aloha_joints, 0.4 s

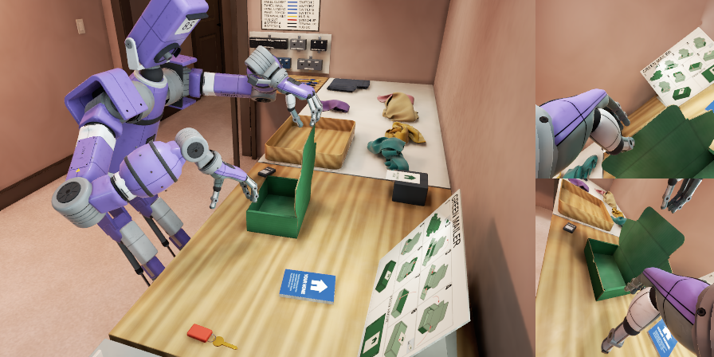R joints 58 60 -23 125 75 -77 -3, 443 -198 154, 0 0 -100, 66 75 0, 96, tips 21 -8 124, 21 102 126, 4 104 125, -12 104 121. L joints 110 21 -59 102 38 -99 57, 594 21 329, 26 1 -97, -97 6 -25, 22, tips 15 -28 124, 21 -65 125, 4 -65 125, -13 -65 121. Torso joints 412. Base. Camera 843 -1032 701, -29 84 -46, 94 33 -1
[1.923, 0.367, -1.024, 1.787, 0.666, -1.723, 0.999, 0.23, 0.015, -0.028, 0.124, 0.021, -0.065, 0.125, 0.004, -0.065, 0.125, -0.013, -0.065, 0.121, 1.009, 1.039, -0.394, 2.180, 1.316, -1.335, -0.054, 1.00, 0.021, -0.008, 0.124, 0.021, 0.102, 0.126, 0.004, 0.104, 0.125, -0.012, 0.104, 0.121, 0.412, 0.000, 0.000, 0.000]

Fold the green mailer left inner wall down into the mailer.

[1.905, 0.370, -1.032, 1.782, 0.650, -1.702, 0.999, 0.22, 0.015, -0.028, 0.124, 0.021, -0.065, 0.125, 0.004, -0.065, 0.125, -0.013, -0.065, 0.122, 1.009, 1.038, -0.394, 2.179, 1.315, -1.336, -0.053, 0.90, 0.015, -0.001, 0.124, 0.021, 0.096, 0.126, 0.004, 0.096, 0.125, -0.013, 0.096, 0.121, 0.412, 0.000, 0.000, 0.000]
